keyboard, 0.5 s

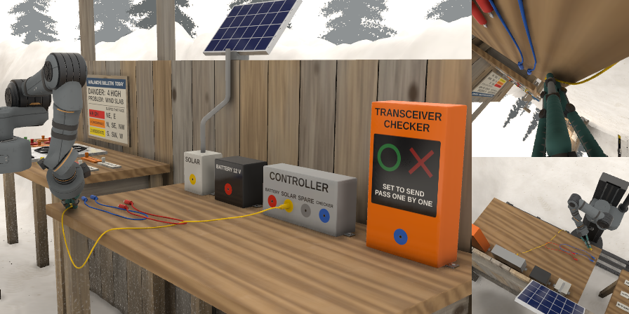R -510 433 1718, -16 62 77, 13 79 -60, 9. Base. Camera 452, 0 16 99, 100 0 0

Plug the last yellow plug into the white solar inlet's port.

> d4 r10 s1 x9
